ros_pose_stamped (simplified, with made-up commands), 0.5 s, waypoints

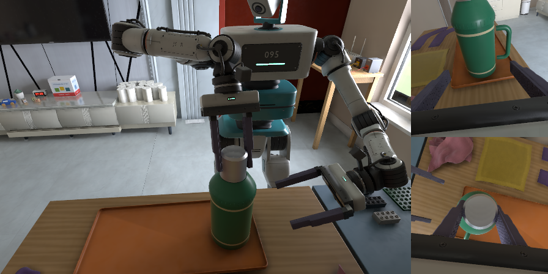R 531 -171 266, 43 6 -90, 14 -99 0, 61. L 528 -21 126, -1 -93 -37, -100 1 0, 128. Base. Camera 958 -239 608, -85 0 -53, 2 100 -3
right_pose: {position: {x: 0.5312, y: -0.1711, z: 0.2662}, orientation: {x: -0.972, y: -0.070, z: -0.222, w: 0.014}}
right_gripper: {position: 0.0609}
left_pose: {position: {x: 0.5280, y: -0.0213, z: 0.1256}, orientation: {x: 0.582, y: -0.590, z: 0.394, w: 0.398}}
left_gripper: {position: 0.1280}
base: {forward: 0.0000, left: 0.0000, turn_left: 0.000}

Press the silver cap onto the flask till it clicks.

right_pose: {position: {x: 0.5302, y: -0.1723, z: 0.2592}, orientation: {x: -0.974, y: -0.070, z: -0.216, w: 0.015}}
right_gripper: {position: 0.0499}
left_pose: {position: {x: 0.5296, y: -0.0216, z: 0.1244}, orientation: {x: 0.582, y: -0.589, z: 0.393, w: 0.399}}
